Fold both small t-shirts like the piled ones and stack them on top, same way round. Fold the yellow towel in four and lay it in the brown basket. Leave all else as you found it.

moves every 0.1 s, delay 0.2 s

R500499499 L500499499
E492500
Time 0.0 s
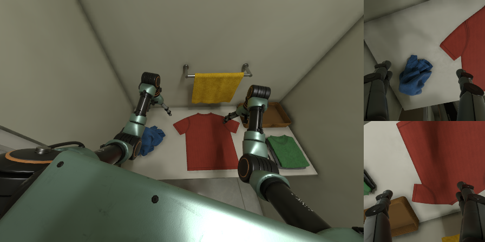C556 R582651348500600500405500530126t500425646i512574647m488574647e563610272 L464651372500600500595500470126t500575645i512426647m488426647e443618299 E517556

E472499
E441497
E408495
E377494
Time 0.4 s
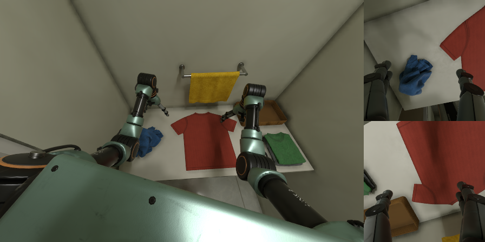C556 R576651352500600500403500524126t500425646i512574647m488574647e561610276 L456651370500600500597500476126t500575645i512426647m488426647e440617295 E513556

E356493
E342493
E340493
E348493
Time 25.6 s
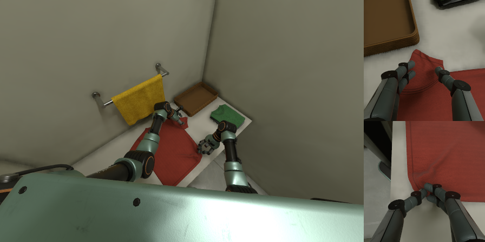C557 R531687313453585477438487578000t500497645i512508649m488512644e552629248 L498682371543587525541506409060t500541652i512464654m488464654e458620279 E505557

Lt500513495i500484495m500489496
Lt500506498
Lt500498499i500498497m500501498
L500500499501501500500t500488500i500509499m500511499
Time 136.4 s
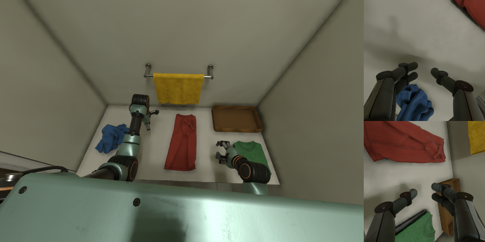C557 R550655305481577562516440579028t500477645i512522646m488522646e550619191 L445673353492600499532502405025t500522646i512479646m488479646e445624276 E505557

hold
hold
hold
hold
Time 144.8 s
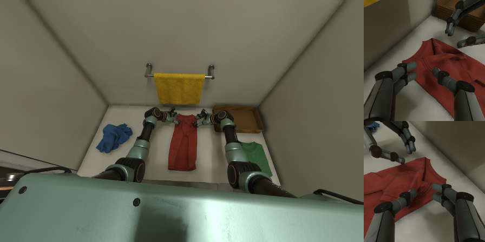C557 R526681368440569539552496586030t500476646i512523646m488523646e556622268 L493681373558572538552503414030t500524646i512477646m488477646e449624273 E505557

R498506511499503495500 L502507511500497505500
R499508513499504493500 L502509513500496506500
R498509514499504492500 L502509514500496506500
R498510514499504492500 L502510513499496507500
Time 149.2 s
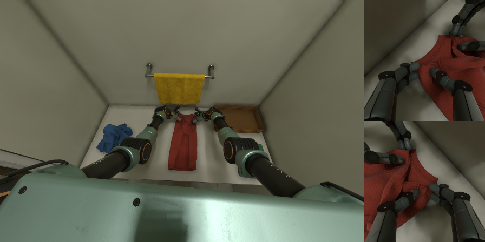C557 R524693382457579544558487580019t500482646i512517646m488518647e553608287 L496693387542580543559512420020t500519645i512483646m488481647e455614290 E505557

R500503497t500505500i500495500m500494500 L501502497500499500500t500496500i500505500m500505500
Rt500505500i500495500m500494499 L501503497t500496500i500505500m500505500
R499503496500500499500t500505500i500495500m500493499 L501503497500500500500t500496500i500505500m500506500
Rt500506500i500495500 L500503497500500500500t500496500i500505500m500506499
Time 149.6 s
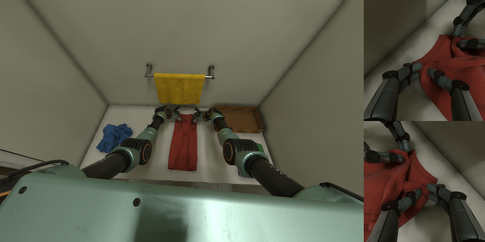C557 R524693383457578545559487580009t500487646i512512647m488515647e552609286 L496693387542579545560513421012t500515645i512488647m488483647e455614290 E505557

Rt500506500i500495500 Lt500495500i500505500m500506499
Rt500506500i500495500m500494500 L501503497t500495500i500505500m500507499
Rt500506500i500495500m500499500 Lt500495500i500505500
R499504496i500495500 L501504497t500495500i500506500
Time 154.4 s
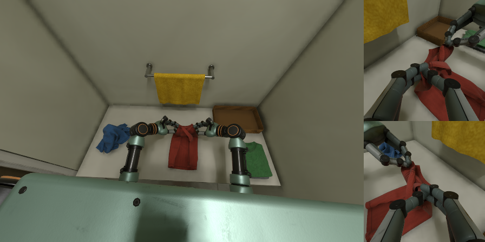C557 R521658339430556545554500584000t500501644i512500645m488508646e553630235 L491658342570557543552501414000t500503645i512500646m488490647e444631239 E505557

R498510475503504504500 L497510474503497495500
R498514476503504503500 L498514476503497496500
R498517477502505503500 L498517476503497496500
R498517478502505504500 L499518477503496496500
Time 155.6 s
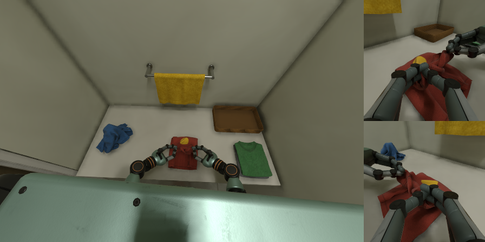C557 R518676312434537565570500571000t500501643i512500645m488508646e549624202 L489676314571537559564500423000t500503645i512500646m488490647e440622208 E505557

R500506494501501501500 L500506494
hold
R500500500
hold
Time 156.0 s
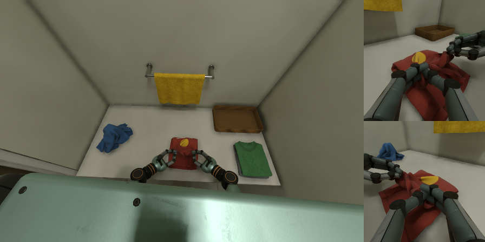C557 R518680308435534568573500569000t500501643i512500645m488508646e548623199 L488680310570534563566501425000t500503645i512500646m488490647e441621205 E505557

hold
hold
R500500501
L500499501
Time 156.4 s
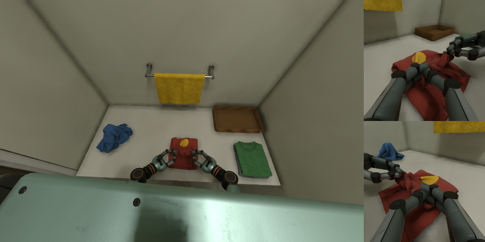C557 R518680308435534568573500569000t500501643i512500645m488508646e548623199 L488680310570534562566501425000t500503645i512500646m488490647e441621205 E505557

R500500501
hold
hold
hold
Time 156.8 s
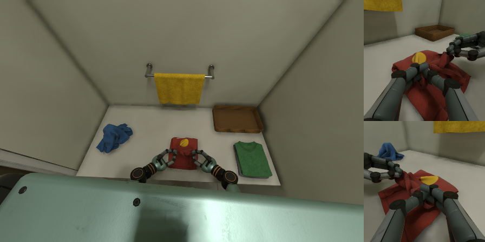C557 R518680309435534568573500569000t500501643i512500645m488508646e548623199 L488680310570534562566501425000t500503645i512500646m488490647e441621205 E505557

hold
R500502496500500501500 L500503496501500499500
R500505493501501502500 L500505493501500498500
R500508489502501502500 L499508490502500497500
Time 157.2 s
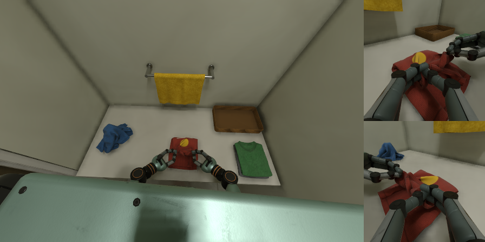C557 R518680309435534568573500569000t500501643i512500645m488508646e548623199 L488680310570534562566501425000t500503645i512500646m488490647e441621205 E505557

R500509487503500503500 L498509488503501496500
R500510485504500503500 L498510487503501496500
R499511486504500503500 L498510487503500497500
R499508489503500502500 L499508490503500497500
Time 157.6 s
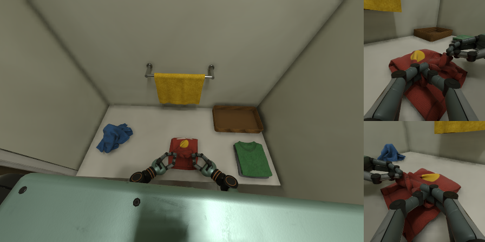C557 R518683304435529570573501568000t500501643i512500645m488508646e549622198 L488684306572529563566500425000t500503645i512500646m488490647e440621205 E505557

R500505492502500502500 L500506493
R500503495 L500503497501500499500
L500501498
hold
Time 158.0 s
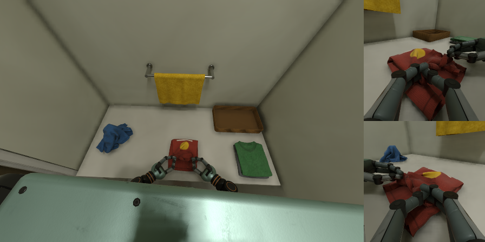C557 R517686300434524571573500568000t500501643i512499645m488508646e551622197 L488687302573524564566500425000t500503645i512500646m488490647e439621205 E505557

hold
hold
hold
hold
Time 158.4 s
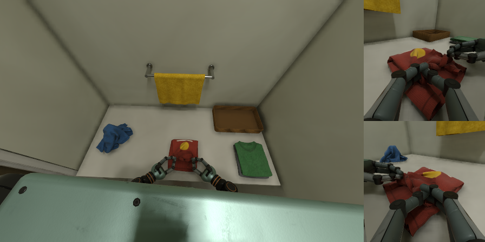C557 R517687300434524571573500568000t500501643i512499645m488508646e551622197 L488687302573524564566500425000t500503645i512500646m488490647e439621205 E505557

Rt500524483
Rt500518488i500487492m500482491 Lt500490494i500506496m500510495
Rt500499497i500504498m500497497 Lt500505498i500493499m500500498
Rt500481501i500519501m500511500 Lt500518500i500481500m500490499
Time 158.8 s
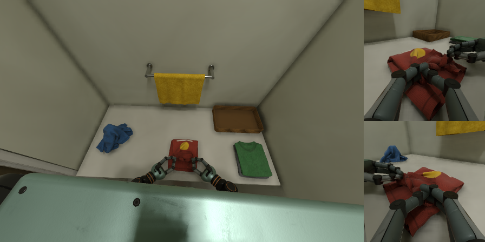C557 R517687300434524571573500568000t500501643i512499645m488508646e551622197 L488687302573524564566500425000t500503645i512500646m488490647e439621205 E505557

Rt500475502i500518501m500515500 Lt500520501i500484500m500487500
Rt500472503i500520503m500517501 Lt500519501i500482501m500487500
Rt500485502m500509501 Lt500509500m500493500
Rt500496501 Lt500503500
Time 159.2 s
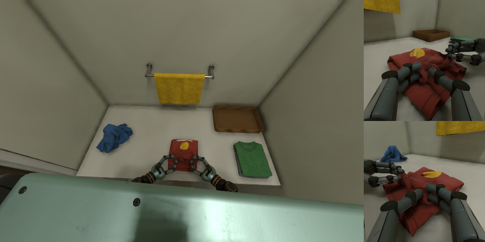C557 R517687300434524571573500568015t500484645i512514646m488518646e551622197 L488687302573524564566500425019t500519645i512485646m488481646e439621205 E505557

Rm500499500
Rt500502500i500498500
Rt500505499i500494499m500495499
R501500499m500496499 L499499499
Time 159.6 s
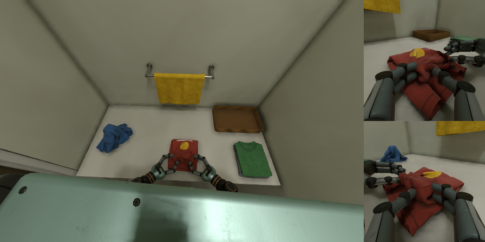C557 R517687300434524571573500568031t500475646i512523647m488524647e551622197 L488687302573524564566500425031t500525645i512477646m488477646e439621205 E505557

R501499497t500503499 L499499497
R503498494 L497498494
R504497491m500499500 L496497492
R507496487t500498501i500504501m500502501 L492496487
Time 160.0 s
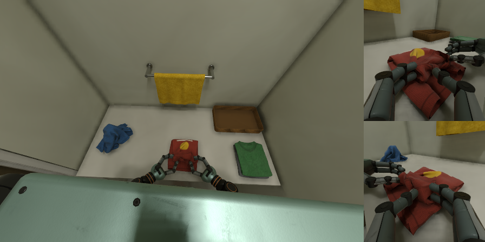C557 R517686299434524571573500568023t500479645i512517646m488520646e551622197 L487687301573524564566500425031t500524646i512477646m488477646e438620204 E505557

R510495483t500497501i500506501m500503501 L488495483
R516492480 L482492481
R520489479 L478490481
R524487481 L475487483
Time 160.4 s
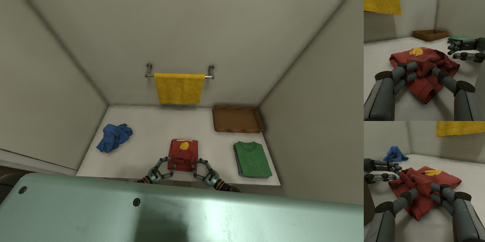C557 R521685293434524571573500568027t500477645i512521647m488521646e553620192 L483685295573524564566500425031t500524646i512477646m488477646e435618200 E505557

R525486485m500501500 L475486487
R518490491 L482490492
R507496497 L492496498
R501499501
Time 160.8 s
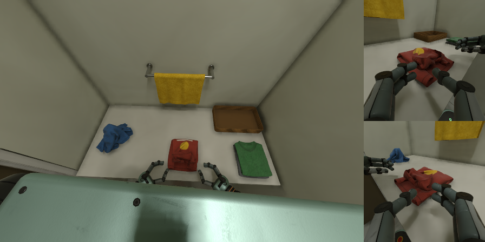C557 R531680286434525571573500568029t500476646i512523647m488523647e563615185 L473680289573524564566500425031t500524646i512477646m488477646e425612195 E505557

hold
hold
hold
hold
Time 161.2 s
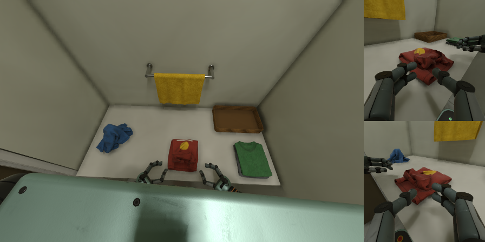C557 R531679285434524571573500568030t500476646i512523647m488523647e565614183 L472679289573524564566500425031t500524646i512477646m488477646e423611194 E505557

R501500501
L500499500
hold
R500500500
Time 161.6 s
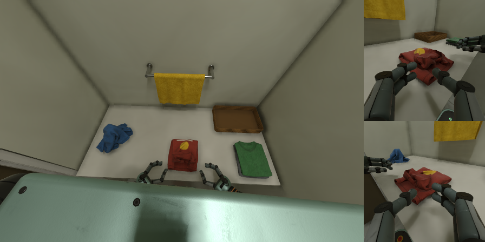C557 R532679286434524571573500568030t500476646i512523647m488523647e565614184 L472679289573524564566500425031t500524646i512477646m488477646e423611194 E505557

hold
hold
hold
hold
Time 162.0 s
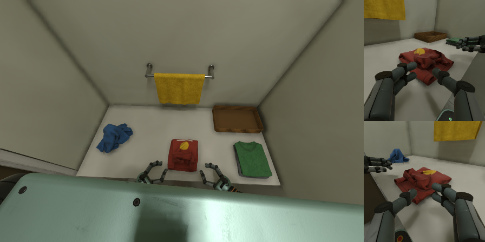C557 R532679286434524571573500568030t500476646i512523647m488523647e565614184 L472679289573524564566500425031t500524646i512477646m488477646e423611194 E505557

hold
hold
hold
hold
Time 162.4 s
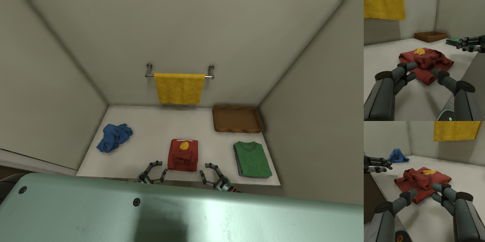C557 R532679286434524571573500568030t500476646i512523647m488523647e565614184 L472679289573524564566500425031t500524646i512477646m488477646e423611194 E505557

hold
hold
hold
R501499502500498500500t500494500i500505500m500505500 L499499502500502500500t500506500i500494500m500494500
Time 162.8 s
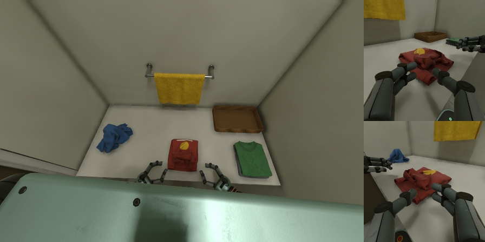C557 R532679286434524571573500568030t500476646i512523647m488523647e565614184 L472679289573524564566500425031t500524646i512477646m488477646e423611194 E505557

R501499504500497500500t500486500i500514500m500514500 L498499504500503500500t500514500i500485500m500486500
R501498506500495500500t500478500i500522500m500522500 L498498506500505500500t500522500i500478500m500478500
R501497507500493500500t500474500i500527500m500526500 L497498507499506500500t500526500i500473500m500473500
R502497507500493500500t500472500i500528500m500528500 L496497507499507500500t500526500i500472500m500472500
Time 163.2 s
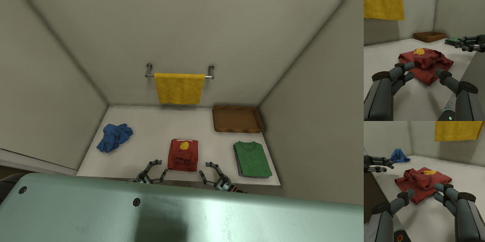C557 R532679287432524569571500570045t500468646i512530647m488530647e566615185 L472679290575524562564500423046t500532646i512469647m488469646e422611195 E505557

R502497507500493500500t500472499i500528499m500524500 L496497507500507500500t500529499i500476500m500474500
R502497507500493500500t500477499i500518500m500519500 L497497507500508500500t500521500i500479500m500478500
R502497508500492500500t500487499i500514499m500514499 L497497507500507500500i500486499
R503497507500492500500t500495500m500509499 L496496508500507500500t500505500
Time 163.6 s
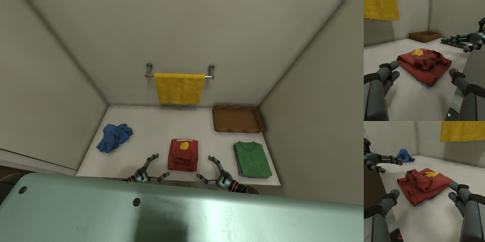C557 R532678289425524562564500577110t500435646i512563647m488561647e570617188 L470678292581524554556500417111t500565646i512438647m488437647e417613199 E505557

R502497507500493500500t500498500 L497497507500507500500t500502500
R500497507500493500500t500499500 L499497508500507500500i500499500
R498497508500493500500 L501498507500507500500
R497497508500493500500 L502497506500507500500
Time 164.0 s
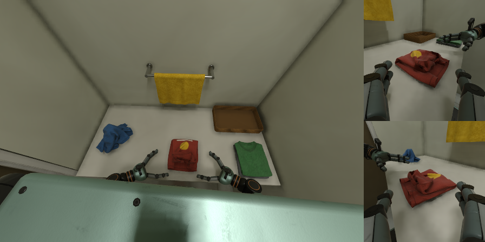C557 R533677292419524554555500583126t500426646i512573647m488573646e574619193 L469677295586524545547500412126t500574646i512427647m488426647e412615205 E505557

R496497508500493500500 L503497507500507500500
R496498507500493500500 L503498507500507500500
R495497507500492500500 L503498507500508500500
R494497508500492501500 L504498506500508500500
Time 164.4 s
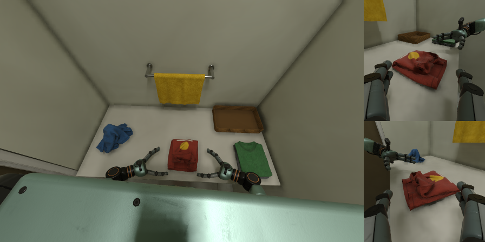C557 R532676295414524545546500589126t500425645i512573647m488573646e575622199 L470676298590524536538500407126t500574646i512427647m488427647e411617210 E505557

R493498508500493501500 L505497506500507500500
R492498508500493500500 L508497507500507500500
R490498508500492500500 L509498506500507500500
R489498508500493500500 L510498506500507499500
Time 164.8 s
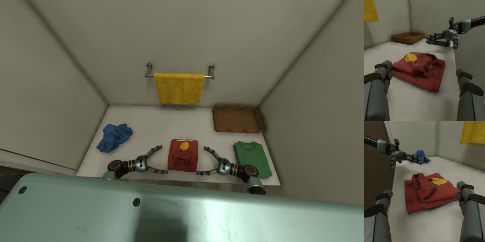C557 R529675298410523536537500593126t500425645i512573647m488573646e574625206 L472675300593524527528500404126t500574646i512427647m488427647e412620216 E505557

R489498508500493500500 L510498506500507499500
R489498508500493500500 L510498506500508500500
R489498508500493500500 L510498505500507500500
R489498507500493500500 L511498505500506500500
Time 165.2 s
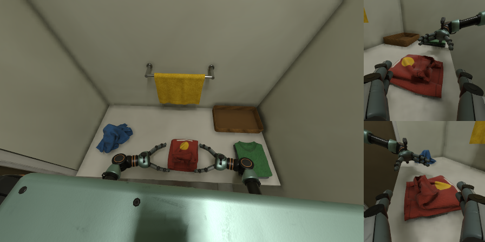C557 R524674301406523526527500596126t500425645i512573647m488573646e571627213 L476675302596523517517499402126t500574646i512427647m488427647e415623222 E505557

R488498506500494501500 L512499504500506500500
R487499505500494500500 L512499504501506500500
R487499505500495500500 L512498504501505499500
R487500504500497500500 L512499502500504500500
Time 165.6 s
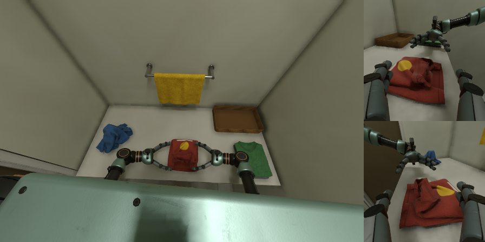C557 R519674304404522517518500598126t500425645i512573647m488573646e567629220 L481674304597523508508499400126t500574646i512427647m488427647e419626227 E505557

R486500502 L514500500
R486501500500499500500 L514501499
R487501499 L514501499
R489501499 L511501499
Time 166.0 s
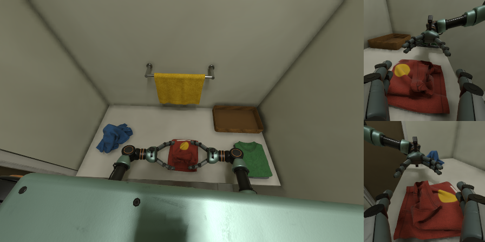C557 R514674305403522513514501599126t500425645i512573647m488573646e563630224 L487674305597523504504500400126t500574646i512427647m488427647e424628230 E505557

R492500499 L508500499
R496500499
L501500499
hold
